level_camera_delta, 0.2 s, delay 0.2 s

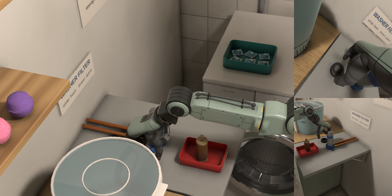R -100 1145 1078, 0 100 0, -93 0 37, 47, tips 19 11 149, 19 101 150, 8 52 89, -13 48 79. Base. Camera 1198, -5 65 76, 100 8 0

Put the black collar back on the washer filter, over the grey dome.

R500504501500500500501t500500500i500500500m500500500r500500500 B500500500
